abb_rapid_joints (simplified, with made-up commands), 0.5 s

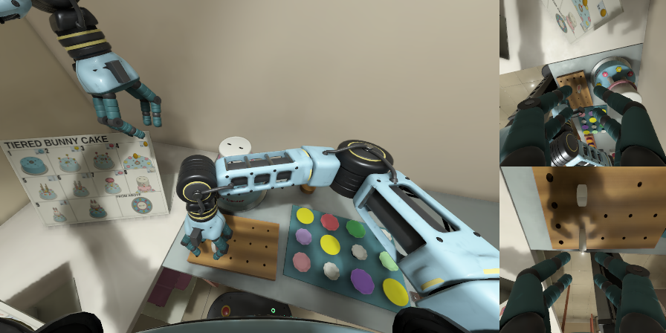R joints 81 1 -88 103 -86 88 23, 260 101 128, -23 5 -97, -19 -98 0, 33, tips 19 -25 131, 19 24 131, -19 24 131, -19 -24 131. L joints 144 47 -126 92 -46 96 10, 443 233 362, -8 -16 -98, 89 -46 0, 29, tips 19 23 131, 19 -22 131, -19 -22 131, -19 23 131. Torso joints 682. Base. Camera 132 1 579, 66 -1 -75, -1 -100 0
T_ROB_R: MoveAbsJ [80.9,1.4,-88.1,103.3,-86.1,88.1,22.7], v10, fine, tool0;
T_ROB_R: g_MoveTo 32.8;
T_ROB_R: Set_thumb [18.7,-24.5,130.7];
T_ROB_R: Set_index [18.6,24.5,131.2];
T_ROB_R: Set_middle [-18.6,24.4,131.1];
T_ROB_R: Set_ring [-18.6,-24.3,131.0];
T_ROB_L: MoveAbsJ [144.4,47.2,-125.6,92.0,-45.6,95.8,9.7], v10, fine, tool0;
T_ROB_L: g_MoveTo 28.7;
T_ROB_L: Set_thumb [18.6,22.6,131.2];
T_ROB_L: Set_index [18.6,-22.3,131.0];
T_ROB_L: Set_middle [-18.6,-22.3,131.0];
T_ROB_L: Set_ring [-18.6,22.7,130.9];
Set_torso [681.7];
Set_base [0.0,0.0,0.0];

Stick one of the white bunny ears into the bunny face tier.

T_ROB_R: MoveAbsJ [78.1,1.5,-92.0,102.1,-89.6,84.9,21.4], v60, fine, tool0;
T_ROB_R: g_MoveTo 19.6;
T_ROB_R: Set_thumb [18.7,-17.7,130.8];
T_ROB_R: Set_index [18.6,16.5,131.2];
T_ROB_R: Set_middle [-18.6,16.4,131.1];
T_ROB_R: Set_ring [-18.6,-16.3,131.1];
T_ROB_L: g_MoveTo 29.2;
T_ROB_L: Set_thumb [18.6,22.8,131.3];
T_ROB_L: Set_index [18.6,-22.7,131.6];
T_ROB_L: Set_middle [-18.6,-22.7,131.6];
T_ROB_L: Set_ring [-18.6,22.8,130.8];
Set_base [-0.2,-0.2,0.0];
